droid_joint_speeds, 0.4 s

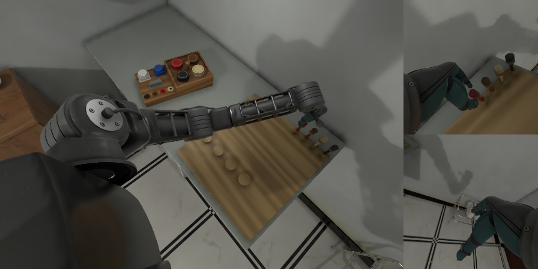R joints -54 54 47 131 58 -57 14, 367 -465 928, 0 0 -100, 100 0 0, 96, tips 15 -12 123, 21 106 124, 4 106 125, -13 107 122. L joints 36 16 -16 75 13 -71 18, 695 275 868, 0 -1 -100, -99 -11 0, 19, tips 15 -24 124, 15 -71 125, 6 -43 74, -10 -40 66. Torso joints 358. Base. Head 72 64. Camera 179 59 1501, 14 42 -90, 95 -31 0

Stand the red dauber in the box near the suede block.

[0.00, 0.00, 0.00, 0.00, 0.00, 0.00, 0.00, 0.00, 0.000, 0.000, 0.000, 0.000, 0.000, 0.000, 0.000, 0.000, 0.000, 0.000, 0.000, 0.000, -0.02, -0.01, 0.00, -0.04, -0.01, 0.05, 0.00, 0.78, 0.000, 0.002, -0.001, 0.000, -0.002, 0.000, 0.000, 0.000, 0.000, 0.000, 0.000, 0.003, 0.000, 0.000, 0.000, 0.000, 0.00, 0.00]
